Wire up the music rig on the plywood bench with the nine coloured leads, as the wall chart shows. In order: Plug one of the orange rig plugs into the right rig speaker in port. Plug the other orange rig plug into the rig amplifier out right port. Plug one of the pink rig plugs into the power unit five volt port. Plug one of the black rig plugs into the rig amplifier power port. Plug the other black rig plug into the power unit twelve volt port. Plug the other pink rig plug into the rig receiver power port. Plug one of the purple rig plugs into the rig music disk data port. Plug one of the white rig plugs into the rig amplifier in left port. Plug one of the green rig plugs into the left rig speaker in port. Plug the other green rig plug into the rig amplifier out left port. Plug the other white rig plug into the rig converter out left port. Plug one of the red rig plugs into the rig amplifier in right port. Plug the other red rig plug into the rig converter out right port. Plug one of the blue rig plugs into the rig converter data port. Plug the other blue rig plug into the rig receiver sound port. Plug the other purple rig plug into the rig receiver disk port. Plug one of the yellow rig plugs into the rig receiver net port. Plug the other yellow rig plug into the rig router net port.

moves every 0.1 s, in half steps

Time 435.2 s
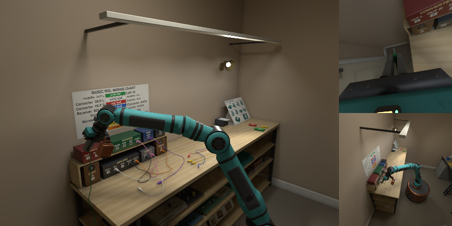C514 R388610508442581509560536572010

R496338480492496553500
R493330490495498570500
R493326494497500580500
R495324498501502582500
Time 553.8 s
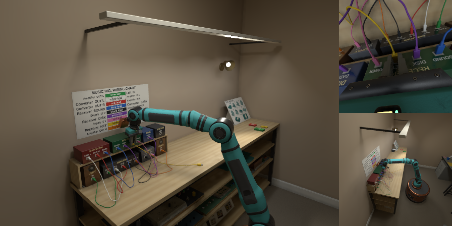C514 R432642597481596518431500428014

R503498501
R504498498502500504500
R506498498
hold
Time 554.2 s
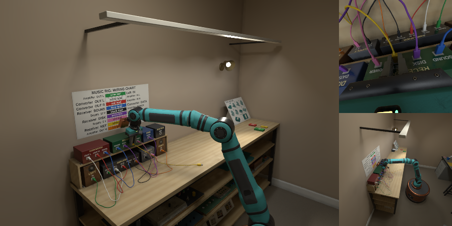C514 R432642597480596519431500428014

hold
R504498500500500500513
hold
hold
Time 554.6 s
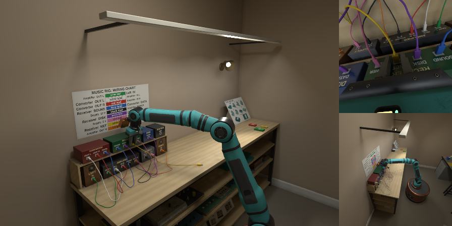C514 R432642597479596519431499428027

hold
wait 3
R506492498
R508484494500500500504
R517464488500502500500
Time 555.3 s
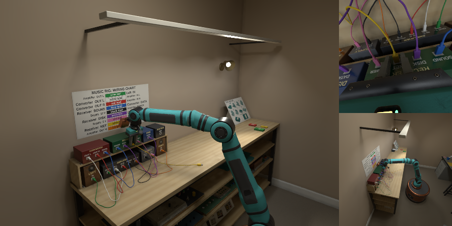C514 R433641596480596519431500428031

R530448485500506500500
R555444487500520500500
R584454492499538498500
R616480500494562496500
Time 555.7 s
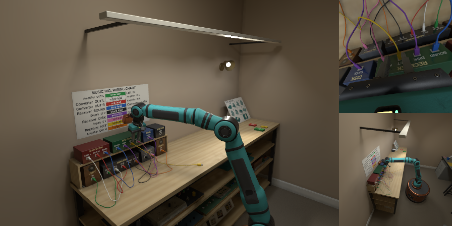C514 R440634594482596521424500435031

R643506508488582492500
R660526512482596493500
R668536515479602492500
R672542515481606495500
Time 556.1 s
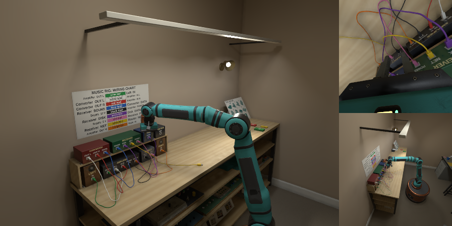C514 R464637595494598518402498479031

R672548515483606496500
R672552515488606498500
R670554516495606498500
R668558517500606496500
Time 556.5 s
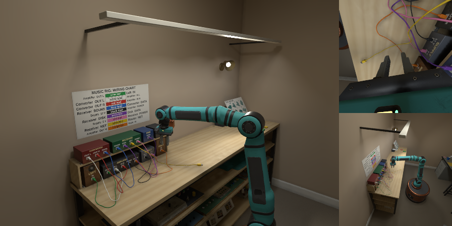C514 R488644597502599511405499532031

R670560516504606494500
R671564518508606488500
R673568517510606483500
R670576516508604479500
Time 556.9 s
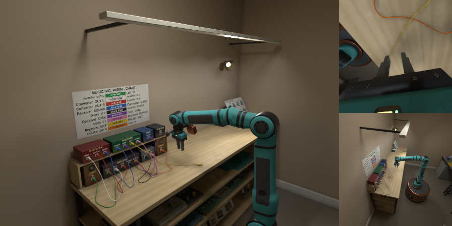C514 R519655600513599508447500585031

R665582514508600479500
R642584511504586485500
R612582506502568490500
R571570504500544496500
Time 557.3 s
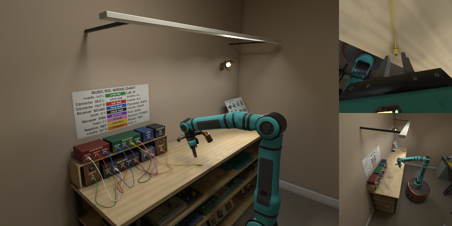C514 R543669602524597501495500600031

R540556502500526496500
R517536499
R508520499
R504508498
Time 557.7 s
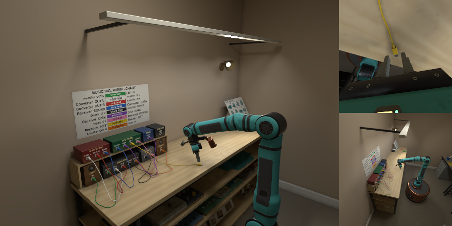C514 R548677602526597498507500600031

hold
hold
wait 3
R499498498
R498498496
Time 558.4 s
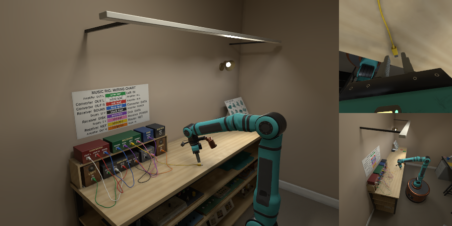C514 R548678602526597498507500600031

hold
hold
hold
R502502499
R501508497
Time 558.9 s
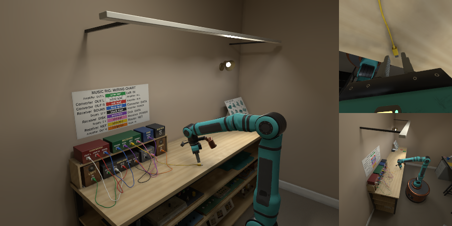C514 R548678602526597498507500600031

R501520497
R501530497501498502500
R501534497
R501532497
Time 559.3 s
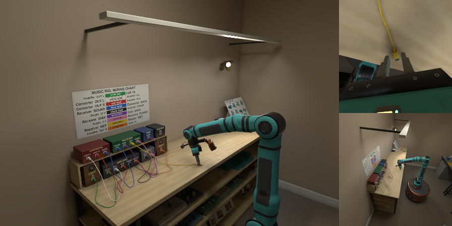C514 R548681602526597498506500600031

R501522497500500500500
R502514499
hold
hold
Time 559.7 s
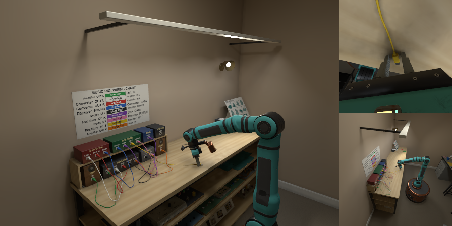C514 R548685602526597498506500600031

hold
R501498497500500500469
hold
hold
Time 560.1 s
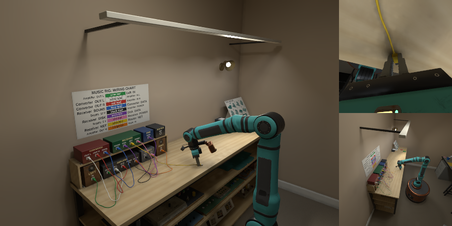C514 R548685602526597498506500600014

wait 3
R497494499
R495488498
R484472498500498500500
R473456498500494500500
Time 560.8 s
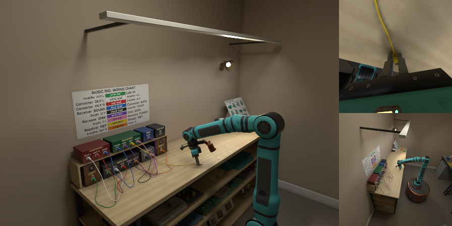C514 R547684602526597498506500600014

R455438506500482500500
R442428516501466502500
R430428530499442507500
R424432541497424512500
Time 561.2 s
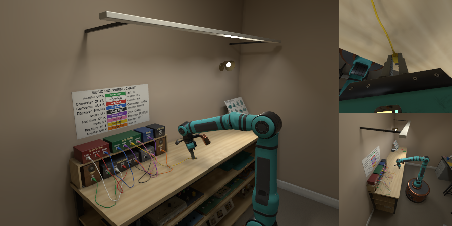C514 R537672605524597503483501599014

R423438548495410518500
R422442551493402518500
R423446553492400517500
R423448553493398514500
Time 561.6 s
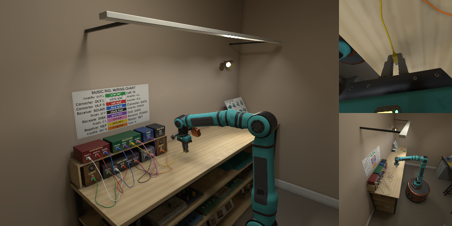C514 R524663614512599508434502575014

R425448554495398509500
R425446554498398505500
R425446554501398502500
R425446554505398502500
